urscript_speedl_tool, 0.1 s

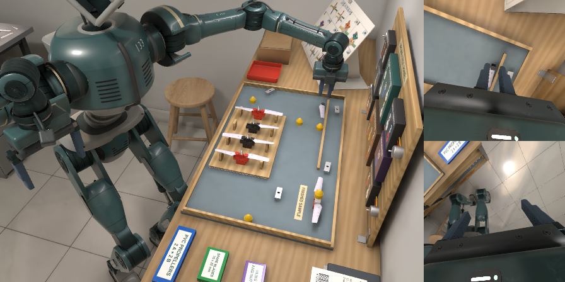R -342 530 554, 0 100 0, -66 0 -75, 110. L 391 748 1141, 2 98 18, 98 1 -20, 20. Base. Camera 1589, -2 65 76, 100 3 0

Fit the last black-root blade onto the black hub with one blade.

speedl(in_tool([0.000, 0.000, 0.000, 0.00, 0.00, 0.00]), a=5) # right
rq_move(0) # right
speedl(in_tool([-0.015, 0.001, 0.090, 0.00, 0.00, 0.00]), a=5) # left
rq_move(208) # left
set_base([0.000, 0.000, 0.00])
